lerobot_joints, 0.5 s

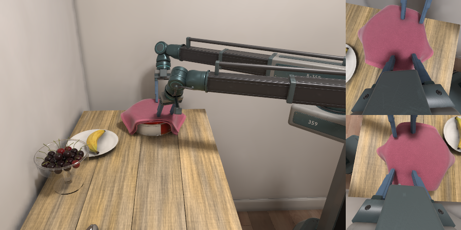R joints 77 179 169 30 -107 -117, 309 -808 956, 41 38 -83, 70 -72 1, 48. L joints -62 222 237 29 -70 -59, 397 -709 957, -24 -51 -82, -90 43 -1, 48. Torso joints 663. Camera 1157 42 1499, -65 -61 -46, -68 73 0
{"right_j1.pos": 77.5, "right_j2.pos": 179.2, "right_j3.pos": 168.8, "right_j4.pos": 30.2, "right_j5.pos": -106.7, "right_j6.pos": -117.4, "right_grip.pos": 60, "left_j1.pos": -61.9, "left_j2.pos": 221.6, "left_j3.pos": 237.0, "left_j4.pos": 28.7, "left_j5.pos": -70.1, "left_j6.pos": -58.6, "left_grip.pos": 59, "t1.pos": 662.8}

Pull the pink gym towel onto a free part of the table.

{"right_j1.pos": 77.3, "right_j2.pos": 180.7, "right_j3.pos": 170.4, "right_j4.pos": 29.5, "right_j5.pos": -107.1, "right_j6.pos": -117.2, "right_grip.pos": 47, "left_j1.pos": -62.0, "left_j2.pos": 223.9, "left_j3.pos": 238.8, "left_j4.pos": 28.1, "left_j5.pos": -70.6, "left_j6.pos": -58.2, "left_grip.pos": 47, "t1.pos": 661.6}
